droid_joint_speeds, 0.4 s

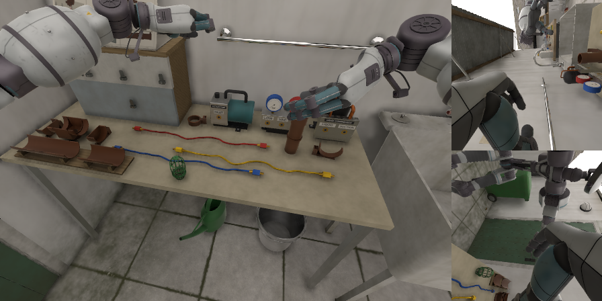R joints 113 43 -79 88 -28 79 38, 706 -33 327, 16 83 -54, -96 26 11, 98, tips 22 -1 153, 30 117 155, 6 117 154. L joints 102 58 -61 84 -39 38 61, 920 290 409, 87 -33 -38, 20 92 -34, 20, tips 24 -30 133, 25 -86 135, 8 -54 93. Torso joints 416. Base. Head 16 43. Camera 223 22 593, 70 19 -69, 27 -96 0

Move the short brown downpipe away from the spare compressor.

[0.25, -0.15, -0.22, -0.05, -0.47, 0.20, -0.01, 0.18, 0.000, 0.000, 0.000, 0.000, 0.000, 0.000, 0.000, 0.000, 0.000, 0.22, -0.09, -0.29, -0.16, -0.36, 0.47, 0.05, 0.83, 0.000, 0.000, 0.000, 0.000, 0.000, 0.000, 0.000, 0.000, 0.000, 0.004, 0.000, 0.000, 0.000, 0.00, 0.00]
